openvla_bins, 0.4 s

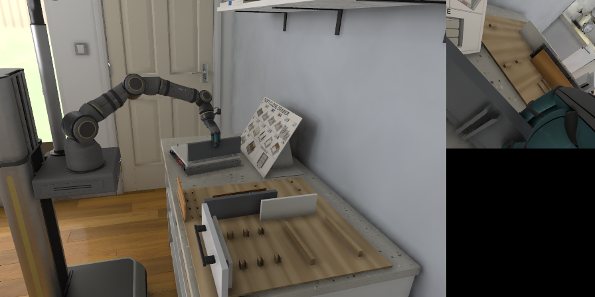R -37 -16 1416, -2 92 38, 43 35 -83, 11, tips 13 27 104, 18 50 105, 4 50 105. Base. Camera 627, 2 -93 -37

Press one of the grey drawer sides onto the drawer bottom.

129 129 129 128 128 128 0 128 128 128 128 128 128 128 128 128 128 128 128
